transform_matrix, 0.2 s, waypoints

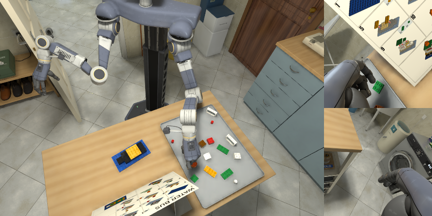R 470 -400 1041, 0 0 -100, 100 0 0, 96, tips 15 -12 123, 21 106 124, 4 106 125, -13 107 122, -28 104 102. L 564 428 964, 0 -1 -100, -84 -55 0, 34, tips 15 -14 110, 15 -81 111, 6 -44 74, -10 -40 66, -22 -39 60. Base. Camera 912 404 1845, -55 -18 -82, -36 93 4
right matrix: 0.000 1.000 -0.003 0.470 1.000 0.000 -0.002 -0.400 -0.002 -0.003 -1.000 1.041; gripper: 0.096; thumb: 0.015 -0.012 0.123; index: 0.021 0.106 0.124; middle: 0.004 0.106 0.125; ring: -0.013 0.107 0.122; little: -0.028 0.104 0.102
left matrix: 0.549 -0.836 0.003 0.564 -0.836 -0.549 -0.013 0.428 0.013 0.005 -1.000 0.964; gripper: 0.034; thumb: 0.015 -0.014 0.110; index: 0.015 -0.081 0.111; middle: 0.006 -0.044 0.074; ring: -0.010 -0.040 0.066; little: -0.022 -0.039 0.060
base: 0.000 0.000 0.000

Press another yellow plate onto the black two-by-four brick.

right matrix: 0.000 1.000 -0.002 0.470 1.000 0.000 -0.002 -0.400 -0.002 -0.002 -1.000 1.041
left matrix: 0.780 -0.626 0.003 0.554 -0.626 -0.780 -0.007 0.496 0.007 0.004 -1.000 0.963; thumb: 0.015 -0.013 0.110; middle: 0.006 -0.044 0.075; ring: -0.010 -0.041 0.066; little: -0.021 -0.039 0.059
